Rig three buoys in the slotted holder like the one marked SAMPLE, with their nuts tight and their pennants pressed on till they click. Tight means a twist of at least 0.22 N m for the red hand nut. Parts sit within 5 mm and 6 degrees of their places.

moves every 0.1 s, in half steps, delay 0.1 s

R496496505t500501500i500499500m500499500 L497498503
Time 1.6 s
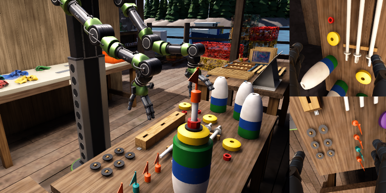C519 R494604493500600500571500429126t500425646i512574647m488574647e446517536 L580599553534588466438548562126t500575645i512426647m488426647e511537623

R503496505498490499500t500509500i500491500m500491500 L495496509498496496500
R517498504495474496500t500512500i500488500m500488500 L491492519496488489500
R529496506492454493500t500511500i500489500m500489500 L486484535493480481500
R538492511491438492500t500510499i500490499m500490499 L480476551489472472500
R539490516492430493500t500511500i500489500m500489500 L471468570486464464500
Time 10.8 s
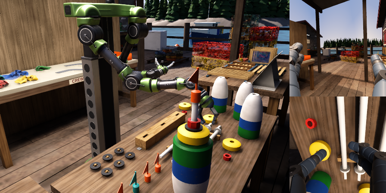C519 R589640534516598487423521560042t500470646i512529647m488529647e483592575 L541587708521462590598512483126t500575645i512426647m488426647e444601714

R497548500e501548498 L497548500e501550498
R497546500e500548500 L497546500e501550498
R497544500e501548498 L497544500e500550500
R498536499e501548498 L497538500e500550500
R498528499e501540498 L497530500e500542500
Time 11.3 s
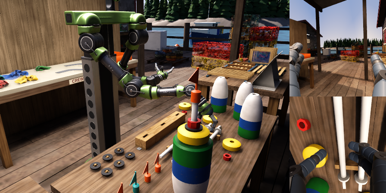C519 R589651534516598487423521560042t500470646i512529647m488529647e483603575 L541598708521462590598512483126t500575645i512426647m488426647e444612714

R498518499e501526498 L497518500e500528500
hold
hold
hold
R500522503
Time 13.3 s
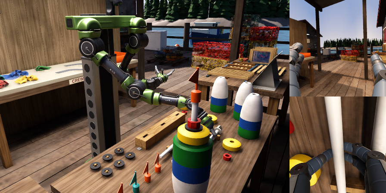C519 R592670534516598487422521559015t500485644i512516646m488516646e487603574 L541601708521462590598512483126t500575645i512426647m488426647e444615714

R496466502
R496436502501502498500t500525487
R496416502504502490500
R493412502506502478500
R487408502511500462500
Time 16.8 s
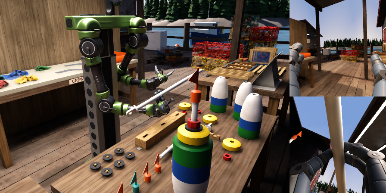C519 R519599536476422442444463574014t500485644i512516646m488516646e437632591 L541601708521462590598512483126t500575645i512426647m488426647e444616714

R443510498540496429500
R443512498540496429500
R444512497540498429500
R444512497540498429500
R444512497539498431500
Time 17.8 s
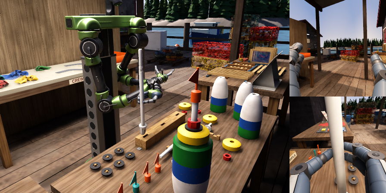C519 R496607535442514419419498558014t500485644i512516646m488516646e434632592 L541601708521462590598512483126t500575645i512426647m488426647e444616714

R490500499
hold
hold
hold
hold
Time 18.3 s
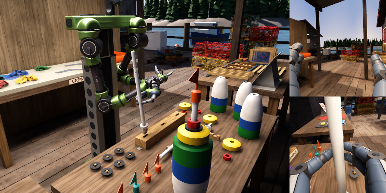C519 R495608534443518420419501558014t500485644i512516646m488516646e434632592 L541601708521462590598512483126t500575645i512426647m488426647e444616714

hold
R500500500
hold
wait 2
R499500502501502498500
R502502501503508500500
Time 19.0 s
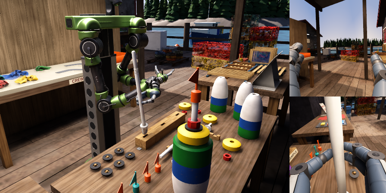C519 R495608534443518420419501558014t500485644i512516646m488516646e434632592 L541601708521462590598512483126t500575645i512426647m488426647e444616714

R503506500503512500500
R503510500503512500500
R500512500
R500512500500504500500
R497512500500502500500
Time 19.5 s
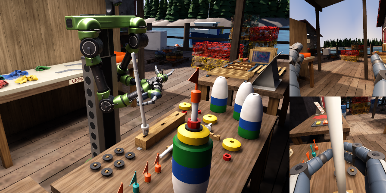C519 R496610535437520425423500564014t500485644i512516646m488516646e437632592 L541601708521462590598512483126t500575645i512426647m488426647e444616714

R497512500
R497512500t500523490m500476488
R497512500
R500512500
R500510500
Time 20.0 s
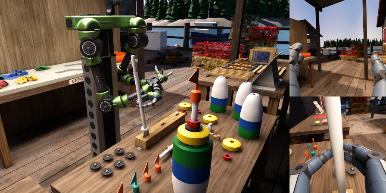C519 R495613534437520425423500564015t500484645i512515646m488515646e436632592 L541601708521462590598512483126t500575645i512426647m488426647e444616714

R498506499
R494502498
R494498495
R492498493
R492500493t500525488i500478489m500477489
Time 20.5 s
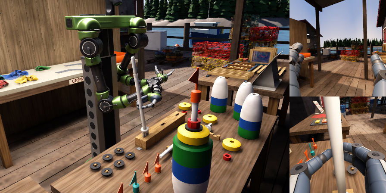C519 R495614534437520425423499564015t500484645i512515646m488515646e436632592 L541601708521462590598512483126t500575645i512426647m488426647e444616714

R495504496
R497508497
R499512502
R500512503
R500508503
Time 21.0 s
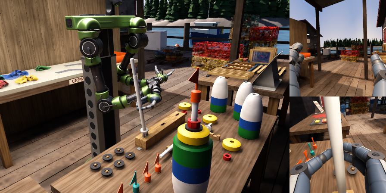C519 R495616533437520425423499564015t500484645i512515646m488515646e435632592 L541601708521462590598512483126t500575645i512426647m488426647e444616714

hold
hold
hold
R506504511493500505500
R516510524488500508500
R522516532484502513500
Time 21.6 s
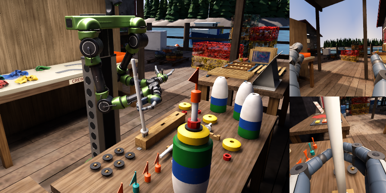C519 R496617535437516424423500564015t500484645i512515646m488515646e435632592 L541601708521462590598512483126t500575645i512426647m488426647e444615714

R524520534483502514500
R522522530484502513500
R520524525487500509500
R511526515492500506500
R503528508t500519492i500483493m500482493
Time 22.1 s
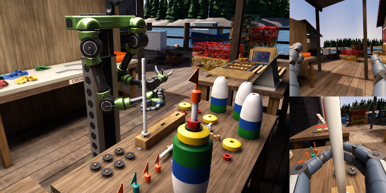C519 R501622541436501423423500564015t500484645i512515645m488515646e438632593 L541601708521462590598512483126t500575645i512426647m488426647e444616714

R499520502t500507498i500494498m500494498
R497510500500498500500t500499500i500501500m500501500
R498502499t500498500i500502500m500502500
Rt500497500i500503500m500503500
Rt500496500i500503500m500503500
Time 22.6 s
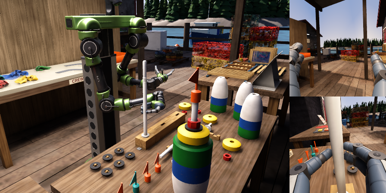C519 R501624542437501423423500563020t500481645i512518646m488518646e437632593 L541601708521462590598512483126t500575645i512426647m488426647e444616714

Rt500494500i500505500m500505500
hold
Ri500504500m500504500
R502498504
R519498527
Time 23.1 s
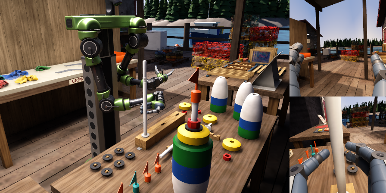C519 R501624542437501423423500563031t500475645i512524646m488524646e437632593 L541601708521462590598512483126t500575645i512426647m488426647e444616714

R534502553500498500500
R514514578507492498500
R474528588515484497500t500495500i500505500m500505500
R419544573522478496500t500487500i500513500m500513500
R383552544525478495500t500482500i500518500m500518500
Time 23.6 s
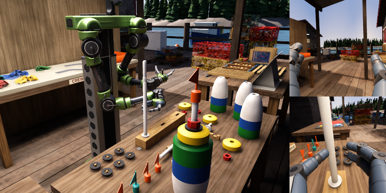C519 R500629557444508418417496556040t500471645i512528646m488528646e432633595 L541602708521462590598512483126t500575645i512426647m488426647e444616714

R365554494525484495500m500514500
R367552451525492495500t500492500
R384550411524498497500i500503500
R404548388524502497500
R427546376522504496500
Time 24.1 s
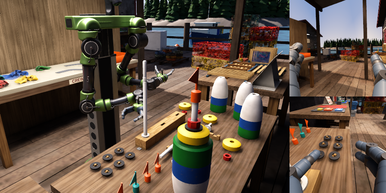C519 R473641546450526417413489549068t500457645i512542646m488542646e400631590 L541601708521462590598512483126t500575645i512426647m488426647e444616714

R447544372521504494500
R463542368519506493500
R472542365518506492500
R480544358516508490500
R482544352518508489500
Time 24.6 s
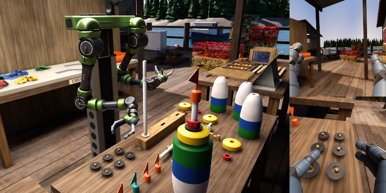C519 R463652516447541425416485552068t500457645i512542646m488542646e399631602 L541601708521462590598512483126t500575645i512426647m488426647e444616714

R487542354516508490500
R491538360515508492500
R499532382512508495500
R505524406511508496500 L500500500
R504514443
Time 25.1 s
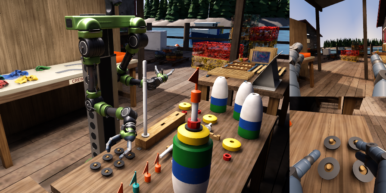C519 R462661488445552435419484556068t500457645i512542646m488542646e417633595 L541601708521462590598512483126t500575645i512426647m488426647e444616714

hold
hold
R500498500
R500498500
hold
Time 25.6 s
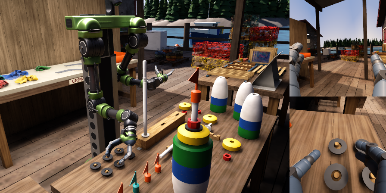C519 R462662485444553436419483556068t500457645i512542646m488542646e419633593 L541601708521462590598512483126t500575645i512426647m488426647e444616714

hold
hold
R502498501
hold
hold
R500500500
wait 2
R488516487
R474534472
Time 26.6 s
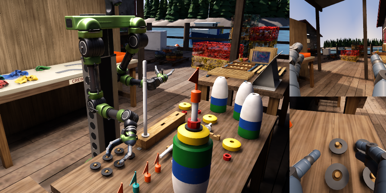C519 R462662484444553436419483556068t500457645i512542646m488542646e420633593 L541601708521462590598512483126t500575645i512426647m488426647e444616714

R465548461
R462550459
R466544466
R474534472t500504500i500496500m500496500
R485520484t500512500i500488500m500488500
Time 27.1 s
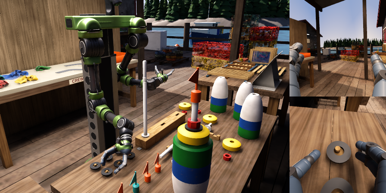C519 R455672476444553436419483556068t500457645i512542646m488542646e421633591 L541601708521462590598512483126t500575645i512426647m488426647e444616714

Rt500512500i500488500m500488500
Rt500512500i500488500m500488500
Rt500501500i500499500m500499500
Rt500503499i500499500m500497499
Rt500507498i500498499m500494498
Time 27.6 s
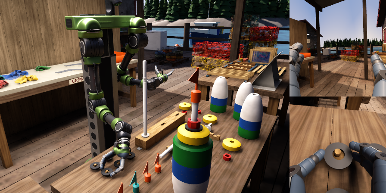C519 R454674475444553436419483556048t500467646i512531646m488533647e421633591 L541601708521462590598512483126t500575645i512426647m488426647e444616714

Rt500509498i500496499m500492499
R500494500t500510498i500494499m500490499
R500474500m500489498
R500448500i500496500m500487498
R504430501
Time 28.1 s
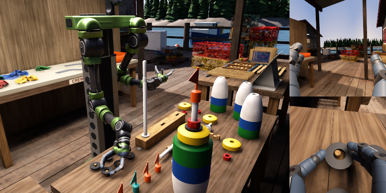C519 R454670475445553436419483556042t500470645i512525645m488534647e421633591 L541601708521462590598512483126t500575645i512426647m488426647e444616714

R513424500496498499500
R531424501493496496500
R547428501491496495500
R550438503491496495500
R543450503491496495500
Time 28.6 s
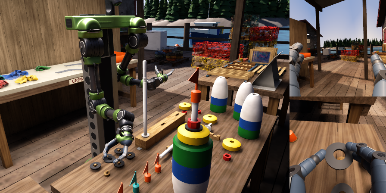C519 R461653475448551432417488555042t500470645i512523646m488534647e422633589 L541601708521462590598512483126t500575645i512426647m488426647e444616714

R526470501
R511486502
R502496501
hold
hold
B497501500
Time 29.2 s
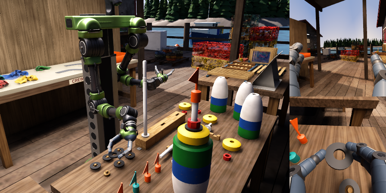C519 R464649475449550430417491554042t500470645i512523646m488534647e423633588 L541601708521462590598512483126t500575645i512426647m488426647e444616714

B489505500
B477510500
B465515500
B455519501
B448522501
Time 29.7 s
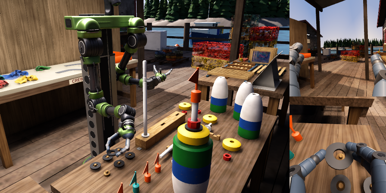C519 R459650485449550430417491554042t500470645i512523646m488534647e416633602 L535601718521462590598512483126t500575645i512426647m488426647e436615727

B444524501
B442524500
B444523500
B448522500
B454520501
